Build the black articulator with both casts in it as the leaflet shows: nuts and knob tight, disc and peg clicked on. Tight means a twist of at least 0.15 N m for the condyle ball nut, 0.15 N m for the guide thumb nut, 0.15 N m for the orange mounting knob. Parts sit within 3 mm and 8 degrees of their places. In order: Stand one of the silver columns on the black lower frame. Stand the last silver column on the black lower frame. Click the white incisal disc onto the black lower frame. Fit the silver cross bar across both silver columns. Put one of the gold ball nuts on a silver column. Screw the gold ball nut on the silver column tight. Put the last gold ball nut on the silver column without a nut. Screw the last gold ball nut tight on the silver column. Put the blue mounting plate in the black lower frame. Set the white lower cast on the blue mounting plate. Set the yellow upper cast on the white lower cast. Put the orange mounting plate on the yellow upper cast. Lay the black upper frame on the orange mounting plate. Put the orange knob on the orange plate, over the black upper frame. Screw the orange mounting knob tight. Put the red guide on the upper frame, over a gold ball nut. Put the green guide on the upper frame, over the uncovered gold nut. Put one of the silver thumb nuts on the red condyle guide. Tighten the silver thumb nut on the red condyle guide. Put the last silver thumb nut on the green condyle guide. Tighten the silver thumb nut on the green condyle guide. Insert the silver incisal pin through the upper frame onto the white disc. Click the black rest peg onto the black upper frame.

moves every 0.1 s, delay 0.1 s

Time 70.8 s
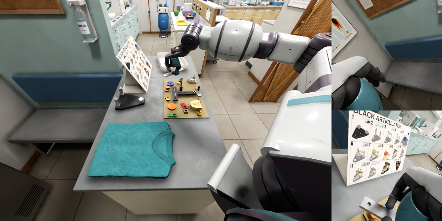C545 R510600424501600500444500583007t524536634i527573635m509555580e629543348 L363527300500600501573501432119t522514652i530370654m506370654e359546197 E453545

R448507475499481501500
R447508477499481500500
R446507480499481500500e468495523
R446507483499481501500e464492523
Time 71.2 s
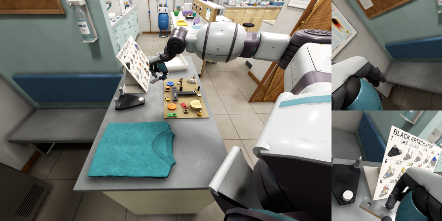C545 R489603413501600500424501565007t524536634i527573635m509555580e619542356 L363527300500600501573501432119t522514652i530370654m506370654e359546197 E453545

R445506487500481501500
R444508489500481500500
R443507491500481500500
R444507493499481501500
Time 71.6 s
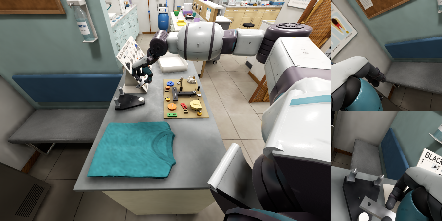C545 R467606408501600500409501542007t524536634i527573635m509555580e603540366 L363527300500600501573501432119t522514652i530370654m506370654e359546197 E453545

R444508494499482501500
R445508495500482501500
R446509495500482500500e447502514
R452510496500484500500e450503511
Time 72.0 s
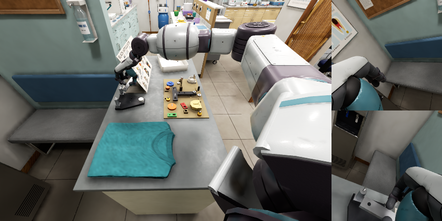C545 R445609405501600499401501517007t524536634i527573635m509555580e582541373 L363527300500600501573501432119t522514652i530370654m506370654e359546196 E453545

R459511496500486500500e458506507
R471513497500490501500e470508504
R482514498
R493513499
